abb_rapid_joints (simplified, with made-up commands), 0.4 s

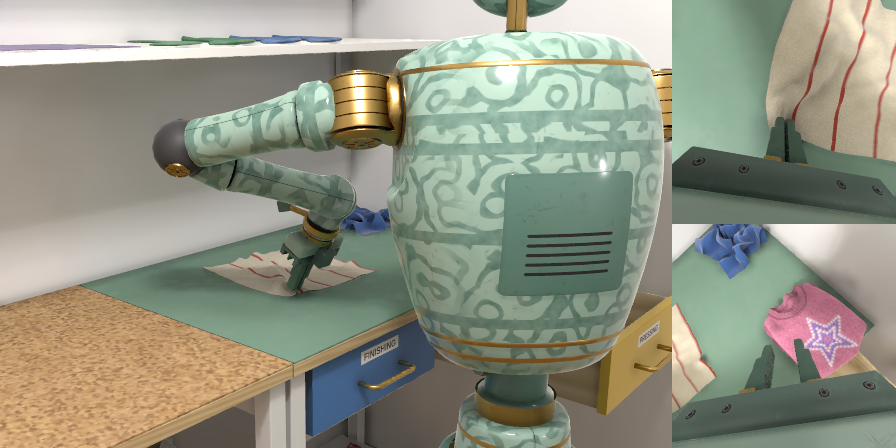R joints 83 31 -78 109 83 -103 98, 546 -87 965, 50 8 -86, 17 -99 0, 29. L joints 75 64 -110 138 61 -107 158, 357 311 826, 38 30 -87, 61 -79 -1, 2. Torso joints 305. Base. Camera -1122 465 1312, 96 -15 -24, -15 -99 0
T_ROB_R: MoveAbsJ [82.9,30.6,-78.4,109.1,82.9,-102.9,98.1], v10, fine, tool0;
T_ROB_R: g_MoveTo 28.9;
T_ROB_L: MoveAbsJ [75.2,64.4,-109.5,138.0,60.7,-107.0,157.7], v10, fine, tool0;
T_ROB_L: g_MoveTo 2.2;
Set_torso [305.0];
Set_base [0.0,0.0,0.0];

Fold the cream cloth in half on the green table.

T_ROB_R: MoveAbsJ [82.9,30.6,-78.5,109.2,82.9,-102.9,98.2], v20, fine, tool0;
T_ROB_L: MoveAbsJ [75.7,63.3,-108.9,136.7,61.3,-106.3,156.2], v20, fine, tool0;
T_ROB_L: g_MoveTo 3.8;
Set_base [-3.6,-1.4,0.8];
